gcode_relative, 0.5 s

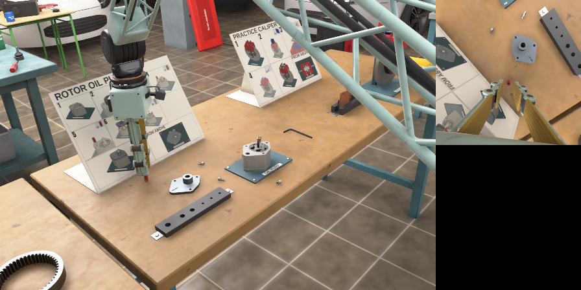R 961 -127 58, 0 0 -100, -73 68 0, 30. Base. Camera 60 378 644, 66 -58 -47, -68 -73 -6

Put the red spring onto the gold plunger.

G91 G1 X-1.2 Y-0.6 Z-18.9
